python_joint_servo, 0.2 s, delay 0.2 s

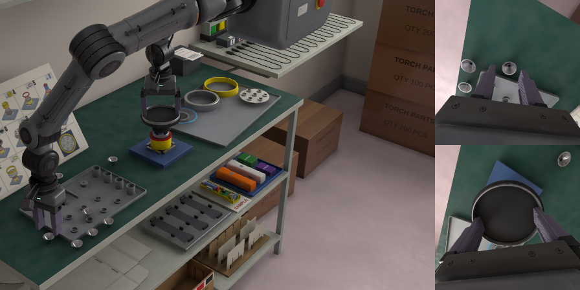R joints 79 -11 -116 84 -65 -8 -124, 334 99 149, -1 0 -100, 78 63 -1, 93. L joints 61 78 -118 75 -33 6 14, 278 632 56, 0 1 -100, 98 19 0, 43. Torso joints 593. Base. Camera -791 1467 1125, 47 -71 -53, -82 -57 4
right.servo_j([1.371, -0.183, -2.023, 1.466, -1.139, -0.143, -2.157])
right.gripper.move(0.093)
left.servo_j([1.067, 1.353, -2.067, 1.310, -0.581, 0.108, 0.240])
left.gripper.move(0.043)
torso.move(0.593)
base.move(0.000, 0.000, 0.000)

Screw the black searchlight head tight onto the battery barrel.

right.servo_j([1.340, -0.194, -2.051, 1.426, -1.110, -0.155, -2.182])
right.gripper.move(0.094)
